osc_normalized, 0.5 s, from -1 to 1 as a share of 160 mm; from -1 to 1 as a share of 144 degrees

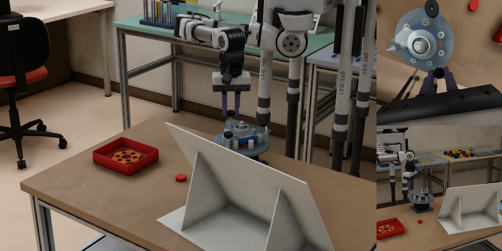R 611 -23 934, 0 0 -100, 56 -83 0, 24. Base. Camera 2000 778 1591, -75 -52 -40, -56 83 -1

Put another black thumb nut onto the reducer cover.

[0.001, 0.002, -0.073, 0.000, 0.000, 0.000, 1.00, 0.000, 0.000, 0.000]
